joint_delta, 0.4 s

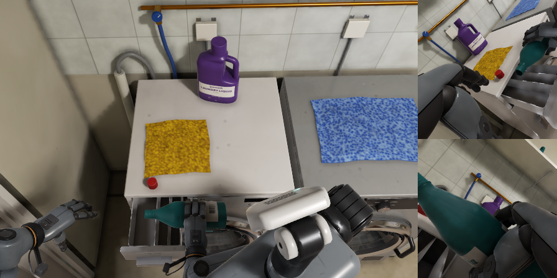R joints 6 8 -70 107 97 109 -98, 402 -9 25, 65 -42 -64, 49 -40 77, 63, tips 18 9 123, 27 89 125, 6 89 124, -16 89 121. L joints 89 101 -118 100 -17 49 82, 499 306 169, 6 -18 -98, -34 92 -19, 96, tips 17 13 122, 29 -106 123, 6 -107 125, -18 -107 121. Torso joints 686. Camera -17 211 1156, 46 -32 -83, -59 -81 -1

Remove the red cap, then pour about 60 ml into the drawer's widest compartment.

R470485516488473471485485t501527496i498480498m500489499r496496500 L499500500500501499499500t500500500i500500500m500500500r499500500 T501
